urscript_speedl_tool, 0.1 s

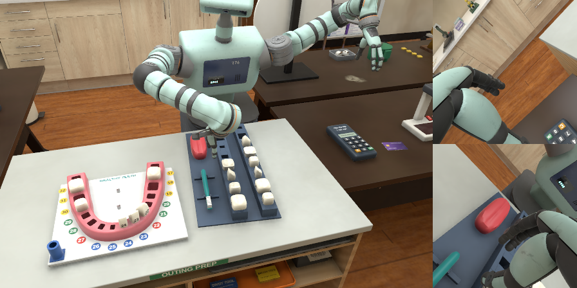R -11 625 844, 0 100 0, -19 -1 98, 41, tips 12 13 104, 18 67 105, 3 66 105. L 513 441 1099, 0 100 0, -26 0 97, 81, tips 13 10 103, 18 -89 104, 3 -90 105. Base. Camera 733, 0 58 81, 100 0 0

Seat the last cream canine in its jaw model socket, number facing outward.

speedl(in_tool([-0.156, 0.073, 0.002, 0.01, 0.02, -1.49]), a=5) # right
rq_move(124) # right
set_thumb([0.000, 0.000, 0.000]) # right
set_index([0.000, 0.000, 0.000]) # right
set_middle([0.000, 0.000, 0.000]) # right
speedl(in_tool([0.000, 0.000, 0.000, 0.00, 0.00, 0.00]), a=5) # left
rq_move(0) # left
set_thumb([0.000, 0.000, 0.000]) # left
set_index([0.000, 0.000, 0.000]) # left
set_middle([0.000, 0.000, 0.000]) # left
set_base([0.000, 0.000, 0.00])
